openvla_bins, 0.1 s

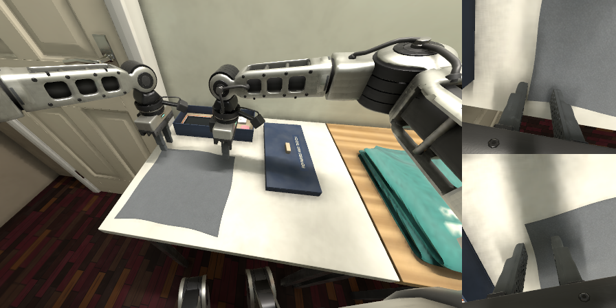R -12 -10 487, 0 70 72, -19 70 -69, 31. L -215 -36 512, 1 69 72, -17 71 -68, 29. Base. Head -6 46. Camera 382, 0 -70 -72

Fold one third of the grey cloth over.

128 132 132 128 128 128 72 128 132 132 128 128 128 68 128 128 128 128 128
